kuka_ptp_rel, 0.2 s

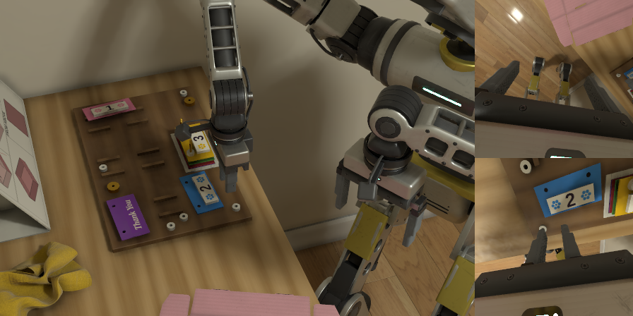R joints -31 125 12 128 -79 54 80, 327 -304 70, 0 -1 -100, -53 -84 1, 25. L joints 112 22 -85 95 -68 101 -104, 401 49 268, 0 0 -100, 0 -100 0, 110. Torso joints 352. Base. Camera 1176 400 1159, -57 -46 -68, -63 77 1

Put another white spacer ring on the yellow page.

R: PTP_REL {A1 -5.20, A2 3.65, A3 3.21, A4 -0.05, A5 -1.23, A6 -3.10, A7 4.45}
L: PTP_REL {A1 0.06, A2 -0.04, A3 0.02, A4 0.08, A5 0.03, A6 0.01, A7 0.12}
